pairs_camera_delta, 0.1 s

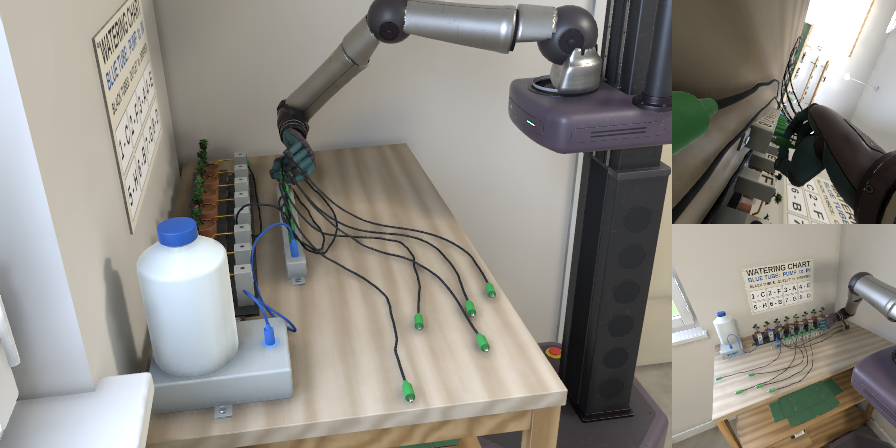R -118 -89 1499, -54 67 -51, 79 20 -58, 2, tips 17 35 105, 18 57 107, 6 45 63, -10 43 56, -22 42 51. Base. Camera 1493, -5 -90 -44

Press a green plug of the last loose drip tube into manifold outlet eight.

position x=+0 y=+3 z=+2 rotation rx=+0.1 ry=+0.1 rz=+0.0 grip=-2 thumb thumb_x=+3 thumb_y=+15 thumb_z=-7 index index_x=+3 index_y=-15 index_z=-9 middle middle_x=+0 middle_y=-1 middle_z=-1 ring ring_x=+0 ring_y=+0 ring_z=+0 little little_x=+0 little_y=+0 little_z=+0 | base forward=+0 left=+0 turn_left=+0.0
